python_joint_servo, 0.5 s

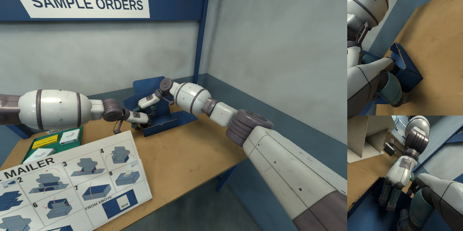R joints 99 8 -74 61 114 -64 -77, 793 226 78, 6 31 -95, -38 89 26, 27, tips 24 25 134, 25 91 135, 8 54 93. L joints 127 58 -122 109 68 -25 -6, 738 234 27, 31 15 -94, -45 89 0, 25, tips 21 -36 153, 30 -83 155, 6 -80 155. Torso joints 425. Base. Head 3 40. Camera 224 4 568, 77 4 -64, 5 -100 0
right.servo_j([1.733, 0.148, -1.284, 1.059, 1.981, -1.111, -1.346])
right.gripper.move(0.027)
right.move_thumb(0.024, 0.025, 0.134)
right.move_index(0.025, 0.091, 0.135)
right.move_middle(0.008, 0.054, 0.093)
left.servo_j([2.215, 1.010, -2.128, 1.903, 1.186, -0.443, -0.100])
left.gripper.move(0.025)
left.move_thumb(0.021, -0.036, 0.153)
left.move_index(0.030, -0.083, 0.155)
left.move_middle(0.006, -0.080, 0.155)
torso.move(0.425)
base.move(0.000, 0.000, 0.000)
head.move(0.051, 0.698)

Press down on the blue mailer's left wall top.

right.servo_j([1.733, 0.146, -1.289, 1.056, 1.975, -1.111, -1.348])
right.move_index(0.024, 0.091, 0.136)
left.servo_j([2.214, 1.009, -2.130, 1.900, 1.188, -0.444, -0.103])
left.gripper.move(0.014)
left.move_thumb(0.021, -0.045, 0.153)
left.move_index(0.030, -0.078, 0.155)
left.move_middle(0.006, -0.080, 0.154)
